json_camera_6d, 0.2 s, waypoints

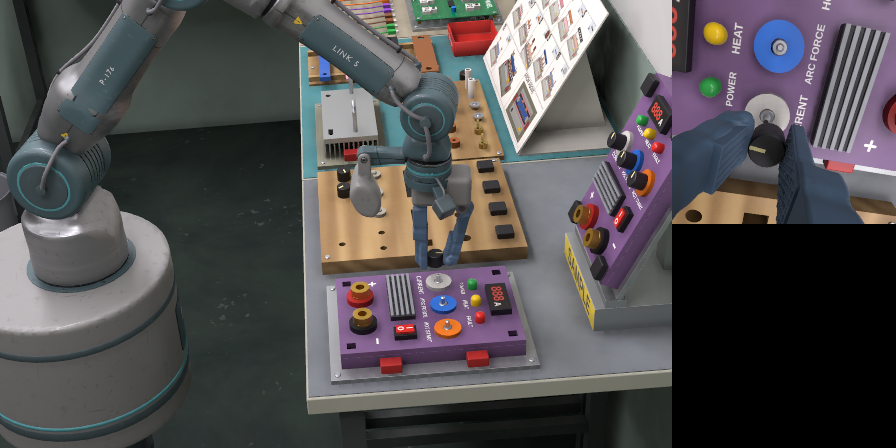R 135 49 1655, 3 84 55, -100 0 6, 23. Base. Camera 1827, -7 -84 -54
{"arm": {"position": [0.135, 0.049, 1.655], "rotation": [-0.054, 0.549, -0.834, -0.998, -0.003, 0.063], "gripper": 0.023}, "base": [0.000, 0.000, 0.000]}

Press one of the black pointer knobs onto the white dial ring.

{"arm": {"position": [0.140, 0.060, 1.653], "rotation": [0.033, 0.545, -0.838, -0.999, 0.044, -0.011], "gripper": 0.013}, "base": [0.000, 0.000, 0.000]}
